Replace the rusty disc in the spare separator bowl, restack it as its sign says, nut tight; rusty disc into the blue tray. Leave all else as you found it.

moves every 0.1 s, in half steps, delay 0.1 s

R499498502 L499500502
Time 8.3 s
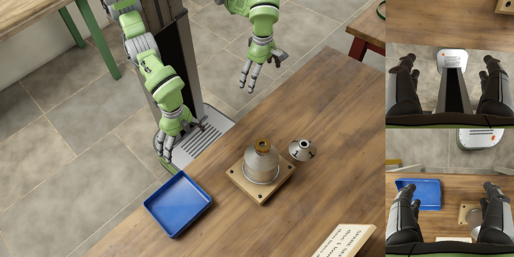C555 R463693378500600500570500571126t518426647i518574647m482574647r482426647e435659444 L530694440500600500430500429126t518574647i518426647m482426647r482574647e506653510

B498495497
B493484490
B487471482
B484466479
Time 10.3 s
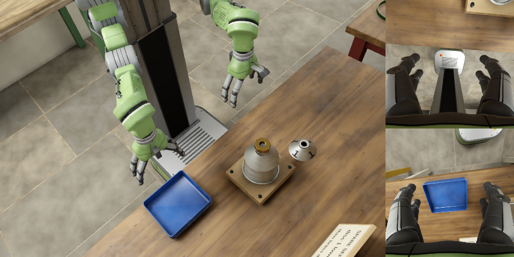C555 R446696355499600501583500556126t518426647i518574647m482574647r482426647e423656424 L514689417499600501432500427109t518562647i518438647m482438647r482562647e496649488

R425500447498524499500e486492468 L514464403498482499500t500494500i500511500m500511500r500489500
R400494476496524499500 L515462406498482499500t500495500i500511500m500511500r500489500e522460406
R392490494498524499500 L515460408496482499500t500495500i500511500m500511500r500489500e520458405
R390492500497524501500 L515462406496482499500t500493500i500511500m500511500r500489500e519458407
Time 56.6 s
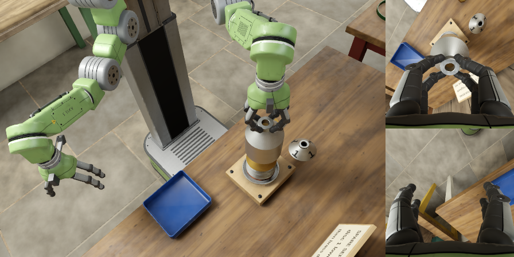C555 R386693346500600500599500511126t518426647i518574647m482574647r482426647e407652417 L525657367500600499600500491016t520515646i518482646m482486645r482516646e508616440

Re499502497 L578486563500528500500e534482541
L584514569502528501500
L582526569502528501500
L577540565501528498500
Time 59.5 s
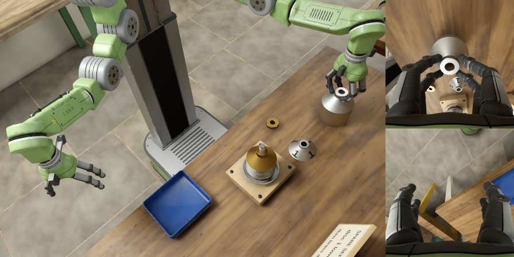C555 R386693346500600500599500511126t518426647i518574647m482574647r482426647e407653417 L593700420500600500552500414036t519526646i518474647m482474647r482526646e535639472

L494458498503506497500t499501500i500498500m500498500r500502500
L474448483505516491500i500501500m500501500r500499500
L450446466507524486500t500499500i500501500m500502500
L433458454508528482500
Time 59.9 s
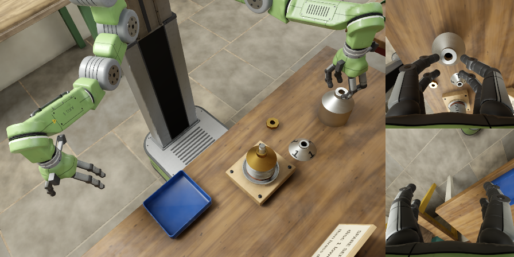C555 R386693346500600500599500511126t518426647i518574647m482574647r482426647e407653417 L588690416507600503542499409039t518527646i518473647m482472647r482527646e530636470

L426470445509530480500
L423478442507530479500
L425480442507530481500
L424480444505528480500
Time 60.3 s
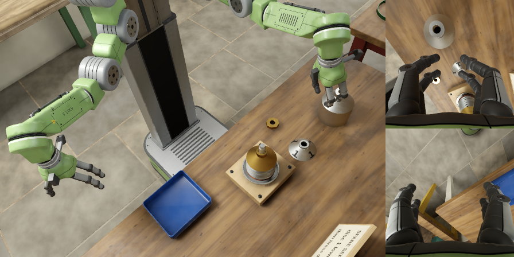C555 R386693346500600500599500511126t518426647i518574647m482574647r482426647e407653417 L572685403523597505521500402038t519527647i518473647m482473647r482527646e518636465

L424480444503528480500
L424480444500530481500
L424478444500530481500
L424478444499528478500
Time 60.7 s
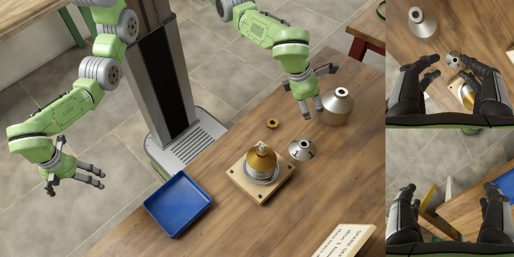C555 R386693346500600500599500511126t518426647i518574647m482574647r482426647e407653417 L556680390538593500499500400038t519527647i518473647m482473647r482527646e507637462

L425478442499528478500
L423482442498530480500
L423482442496530482500
L420488443494530481500
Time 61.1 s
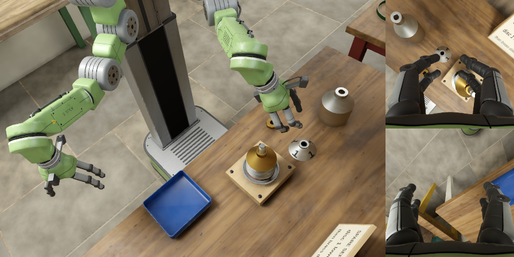C555 R386693346500600500599500511126t518426647i518574647m482574647r482426647e407653417 L540676377550586489478501402038t519527647i518473647m482473647r482527646e497637459

L423496446492528480500
L437518457491526482500
L455540470493524485500
L477558486
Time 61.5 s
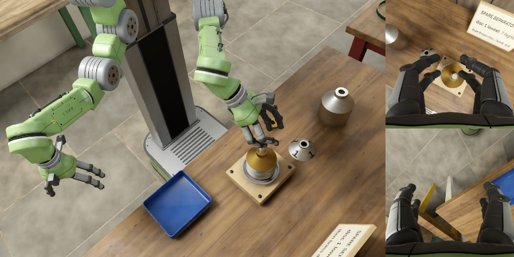C555 R386693346500600500599500511126t518426647i518574647m482574647r482426647e407653417 L526679366558578475460501409038t519527647i518473647m482473647r482527646e489642459

L491566495
L500558500497502501500
L501544503
L501522504
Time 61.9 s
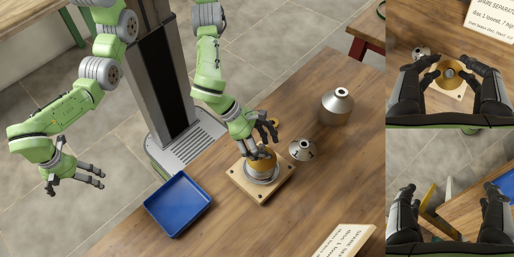C555 R386693346500600500599500511126t518426647i518574647m482574647r482426647e407653417 L525692365558577473457500410038t519527647i518473647m482473647r482527646e489647459

L499504504
hold
hold
hold
hold
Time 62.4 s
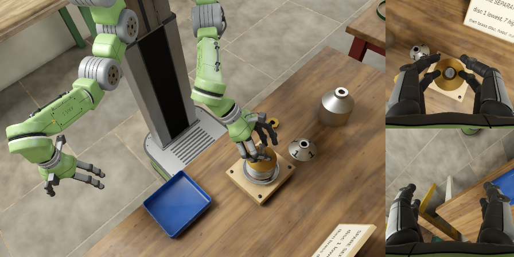C555 R386693346500600500599500511126t518426647i518574647m482574647r482426647e407653417 L525693365558577473457500410038t519527647i518473647m482473647r482527646e489648460

hold
L503498503
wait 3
L499502502501500498500t500494500i500506500m500506500r500495500
Lt500489500i500511500m500512500r500489500
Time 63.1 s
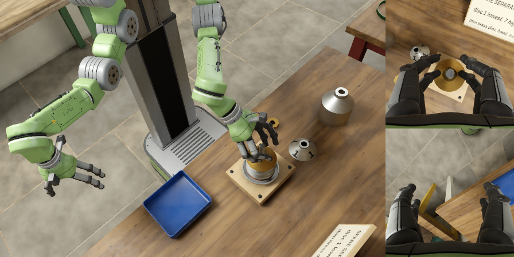C555 R386693346500600500599500511126t518426647i518574647m482574647r482426647e407653417 L525693365558577473457500410038t519527647i518473647m482473647r482527646e489648459

Lt500488500i500512500r500488500
Lt500497499i500505499m500505499r500495499
L501500503t500498498i500506497m500509496r500492497
L501500503t500495497i500510495m500515494r500486494
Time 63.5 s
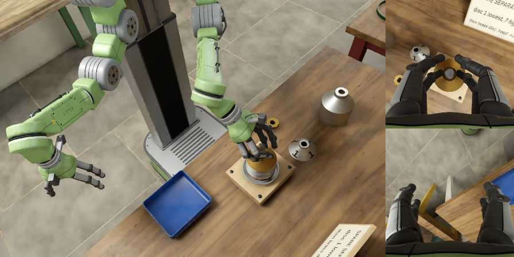C555 R386693346500600500599500511126t518426647i518574647m482574647r482426647e407653417 L525693365558577473457501410017t519517646i518484646m482479648r482521647e489648459

Lt500494497m500515494
hold
Lt500499499i500502499
hold
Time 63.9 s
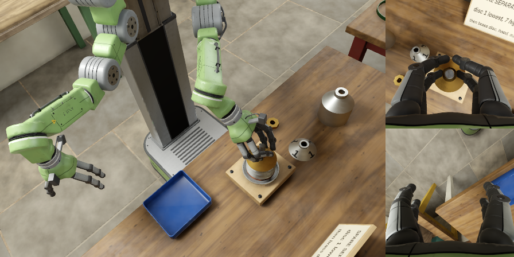C555 R386693346500600500599500511126t518426647i518574647m482574647r482426647e407653417 L526693365558577473457501410002t519511643i518493642m482480647r482520646e489648459

L499492504
L499484504
L501464503
L501446503
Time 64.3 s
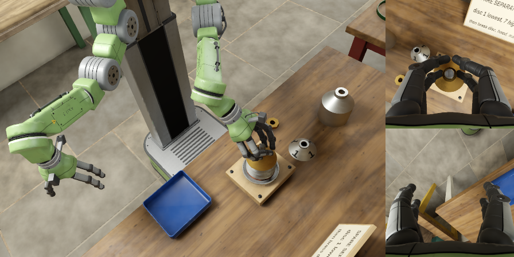C555 R386693346500600500599500511126t518426647i518574647m482574647r482426647e407653417 L525690365558576473457501410002t519511643i518493642m482480647r482521646e489647459

L499428504
L503418503
L528418499500502500500
L557434494500504500500
